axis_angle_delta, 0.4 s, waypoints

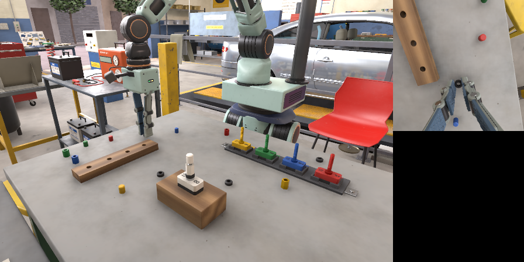R 521 -70 914, 0 0 -100, 0 -100 0, 15. Base. Camera 917 512 1201, -67 -63 -39, -68 73 -1

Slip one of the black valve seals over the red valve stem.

position: -1.3 4.8 5.2; rotation: -0.84 -0.48 -0.27 0.1; gripper: 0.0
base: 0.0 0.0 0.0
